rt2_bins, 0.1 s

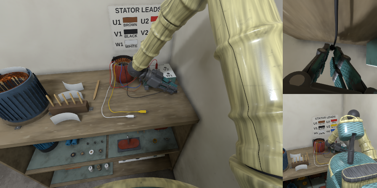R 677 -247 60, -21 -85 -48, 95 -29 10, 13. Camera 133 -10 548, 72 -9 -68, -12 -99 0

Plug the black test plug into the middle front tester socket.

0 131 129 132 128 119 118 255
